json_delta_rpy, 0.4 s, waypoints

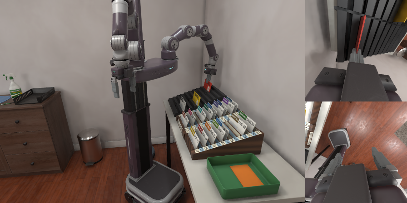R 214 -404 395, 0 0 -100, 0 -100 0, 94. L 181 604 193, -13 -13 -98, -71 -68 18, 2. Base. Camera 862 -950 671, -61 70 -37, 77 64 -5

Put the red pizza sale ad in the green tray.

{"right": {"position": {"x": -0.1, "y": -0.2, "z": 0.0}}, "left": {"position": {"x": 11.5, "y": -6.3, "z": 51.4}, "rotation": {"roll": 0.1, "pitch": 0.0, "yaw": 0.0}, "grip": 0.00}}
